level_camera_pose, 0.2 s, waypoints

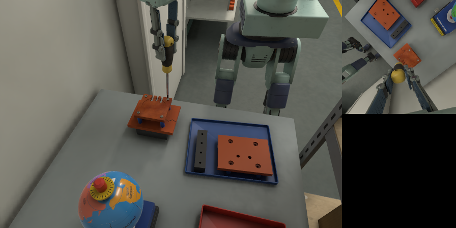R -22 313 500, -1 100 -1, -64 -1 -77, 31. Base. Camera 589, -2 75 66, 100 3 0
R494578375499600499436499423031 B500500500

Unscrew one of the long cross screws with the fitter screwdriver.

R495578374499600500408499461022
